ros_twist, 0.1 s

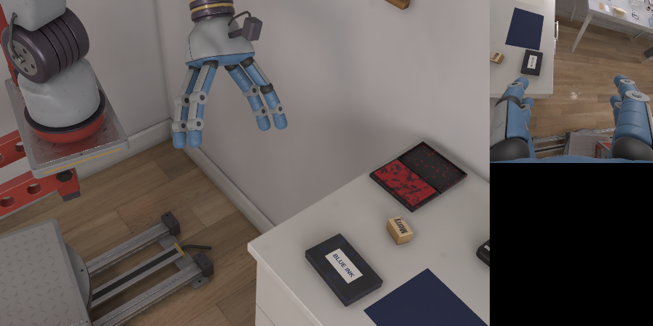R 484 -504 253, -13 -63 -77, -94 -16 30, 126, tips 18 -74 147, 18 74 147, -18 74 147, -18 -74 147. Base. Camera 250 -1018 762, 31 63 -71, 90 -44 0

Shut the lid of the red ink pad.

twist: {linear: {x: 0.000, y: 0.000, z: 0.000}, angular: {x: 0.00, y: 0.00, z: 0.00}}
gripper: {position: 0.126}
thumb: {thumb_x: 0.000, thumb_y: 0.000, thumb_z: 0.000}
index: {index_x: 0.000, index_y: 0.000, index_z: 0.000}
middle: {middle_x: 0.000, middle_y: 0.000, middle_z: 0.000}
ring: {ring_x: 0.000, ring_y: 0.000, ring_z: 0.000}
cmd_vel: {linear: {x: 0.040, y: 0.004}, angular: {z: -0.01}}
